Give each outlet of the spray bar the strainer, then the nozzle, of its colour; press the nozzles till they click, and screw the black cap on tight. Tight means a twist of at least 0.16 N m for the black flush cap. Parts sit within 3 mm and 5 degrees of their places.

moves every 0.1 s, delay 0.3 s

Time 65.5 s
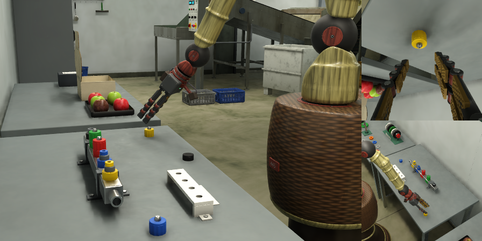C514 R473589631440576525462500408052e565448592

hold
hold
hold
R501499499
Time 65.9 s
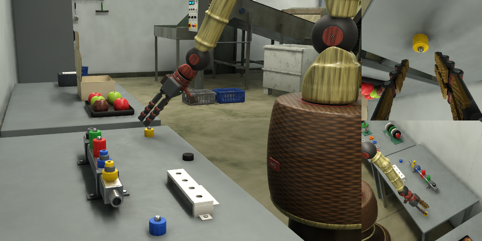C514 R473590631440576525461500408052e565448592

hold
hold
hold
R501508500
R500518501
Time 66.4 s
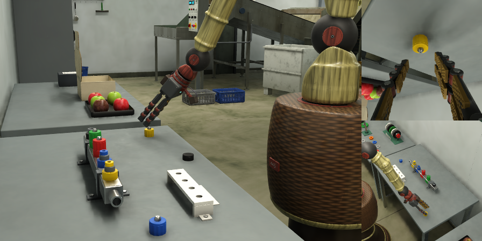C514 R473590631440576525461500408052e565448592

R500524501
R499520501500501500500
R501512500
hold
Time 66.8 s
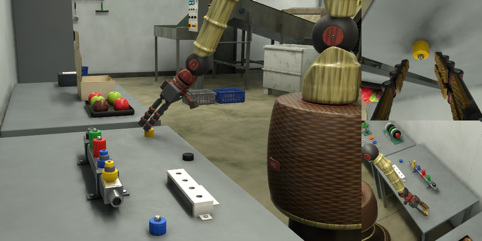C514 R473597631440576525461500408052e561452594

hold
R502499500500500500470
hold
hold
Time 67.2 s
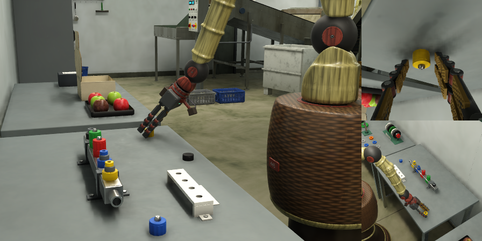C514 R473600631441576525461500408052e559455594

R501498499
hold
hold
hold
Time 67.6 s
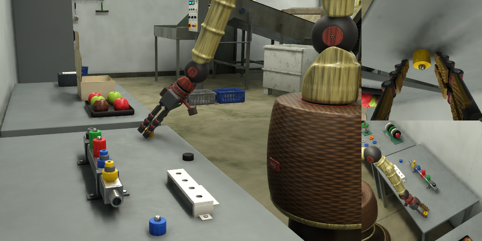C514 R473600631441576525461500408051e559455595

hold
hold
hold
hold
